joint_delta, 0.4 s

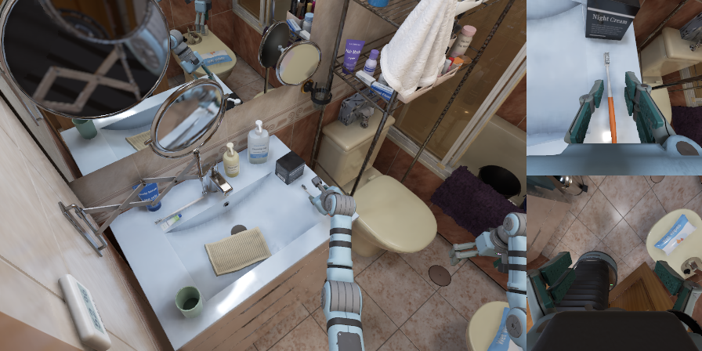R joints 70 0 45 0 -115 0, 552 -212 888, 0 0 -100, 0 -100 0, 120. L joints 69 3 39 -9 -67 -136, 708 278 914, 64 19 -74, 59 -73 34, 34. Torso joints 249. Camera 51 398 1835, 61 7 -79, 14 -99 3

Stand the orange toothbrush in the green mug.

R499500499500502500501 L496498494498509503500
